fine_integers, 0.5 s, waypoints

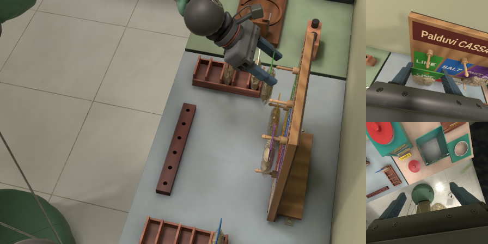R 694 -257 1227, 0 0 -100, 0 -100 0, 110. L 737 472 1024, 79 15 -60, 19 -98 0, 69. Base. Camera 901 -349 1950, -25 52 -81, 90 43 -1
69365,-25667,122697,31396,0,-31,11000,73739,47151,102420,-27213,-2631,-13635,6914,0,0,0

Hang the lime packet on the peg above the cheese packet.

69335,-25647,122720,31407,0,-15,11000,74831,47378,102420,-27174,-2514,-13687,6812,13,-55,2
